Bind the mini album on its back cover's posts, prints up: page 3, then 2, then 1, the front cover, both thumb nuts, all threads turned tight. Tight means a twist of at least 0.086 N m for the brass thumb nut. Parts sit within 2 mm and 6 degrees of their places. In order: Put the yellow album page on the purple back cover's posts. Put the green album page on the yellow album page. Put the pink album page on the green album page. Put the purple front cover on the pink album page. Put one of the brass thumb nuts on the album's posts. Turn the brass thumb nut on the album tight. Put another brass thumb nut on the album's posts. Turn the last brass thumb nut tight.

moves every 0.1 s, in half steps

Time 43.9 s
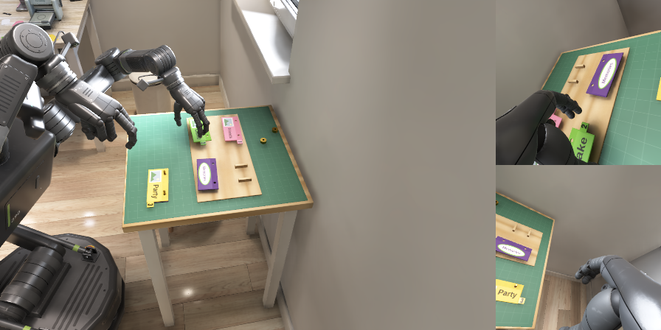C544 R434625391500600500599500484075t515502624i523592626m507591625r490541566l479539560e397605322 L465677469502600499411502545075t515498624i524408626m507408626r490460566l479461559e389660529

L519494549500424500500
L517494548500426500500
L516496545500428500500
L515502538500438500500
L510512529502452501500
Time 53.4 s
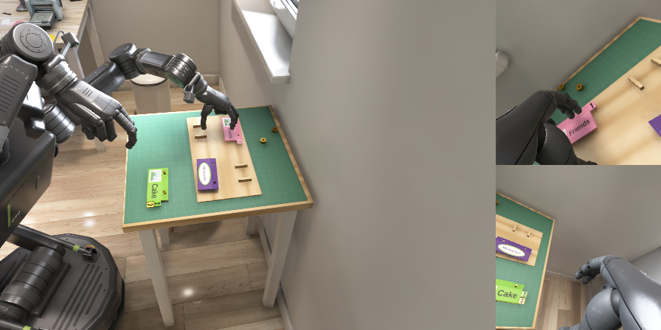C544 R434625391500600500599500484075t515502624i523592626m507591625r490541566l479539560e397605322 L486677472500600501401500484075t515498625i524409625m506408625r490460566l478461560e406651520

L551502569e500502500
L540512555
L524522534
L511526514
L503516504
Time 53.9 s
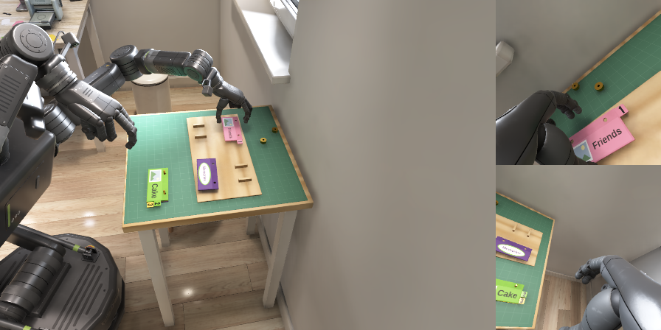C544 R434625391500600500599500484075t515502624i523592626m507591625r490541566l479539560e397605322 L498682486500600500401501484075t515498625i524409625m506408625r490460566l478461560e406653520

hold
hold
hold
hold
hold
L497508496
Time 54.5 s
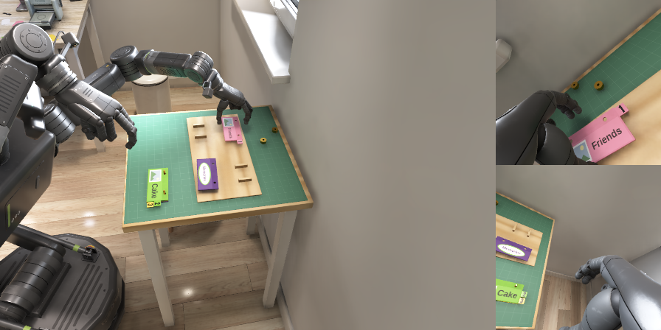C544 R434625391500600500599500484075t515502624i523592626m507591625r490541566l479539560e397605322 L498683487501600500401501484075t515498625i524409625m506408625r490460566l478461560e405653520

L497518496
L496522498
L496520498
L496520498
L498518499
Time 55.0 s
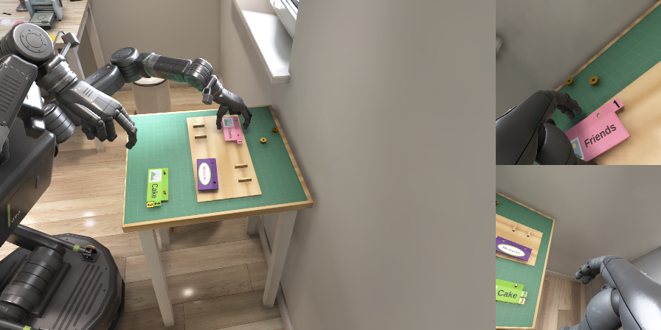C544 R434625391500600500599500484075t515502624i523592626m507591625r490541566l479539560e397605322 L497688486501600500401501484075t515498625i524409625m506408625r490460566l478461560e405655521

L498510499
hold
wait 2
Lt500496500i500507501m500506500
L498494499t500491500i500513501m500511500
Lt500490500i500512500m500512500
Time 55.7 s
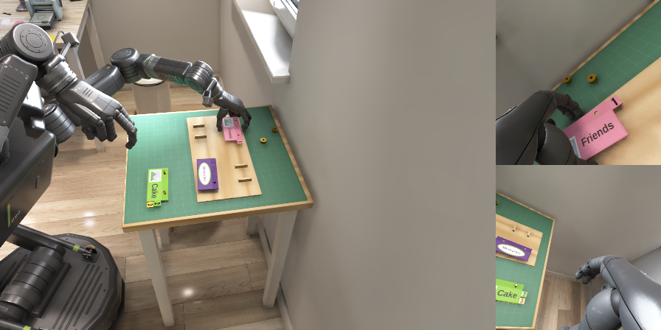C544 R434625391500600500599500484075t515502624i523592626m507591625r490541566l479539560e397605322 L497690486501600500401501484065t515494625i524415626m506414625r490460566l478461560e405655521

Lt500491500i500504500m500505500
Lt500502500
Lt500497500i499503500m500501500r500500499l501500499
Lt500496499i499504499m500503499r500500497l501500497
hold
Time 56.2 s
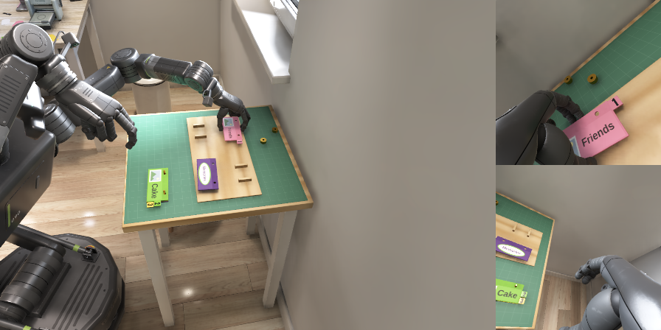C544 R434625391500600500599500484075t515502624i523592626m507591625r490541566l479539560e397605322 L497690486501600500401501484057t515492625i524420626m506419625r490460565l479461559e405655521

Lt501494500i500504500m500504500r500500497l500500497
Lt501493500i500504500r500500497
Ll500500498
Lm500503499r500499498l500499498
hold
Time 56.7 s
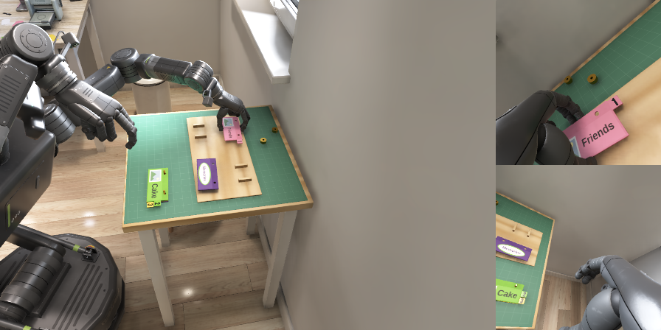C544 R434625391500600500599500484075t515502624i523592626m507591625r490541566l479539560e397605322 L497690486501600500401501484056t515492624i524420625m506420625r490459560l479460554e405655521

L497484496
L495464496t500493500r500499498l500499499
L489450486
L478454472
L463468451
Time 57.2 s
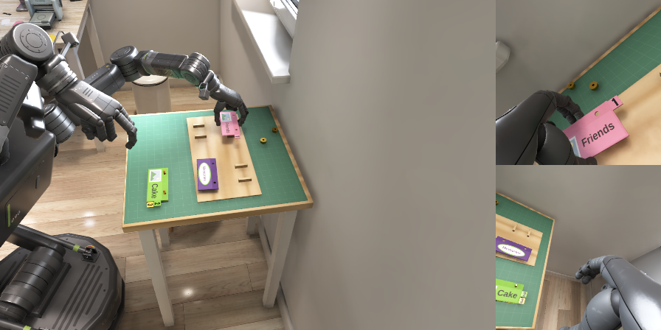C544 R434625391500600500599500484075t515502624i523592626m507591625r490541566l479539560e397605322 L495681482501600500401501484056t515492624i524420625m506420625r490458558l478459553e405653521

L448484433e496486498
L436496421500498500500
L431498413
L432498412502500501500
L432498412502500501500
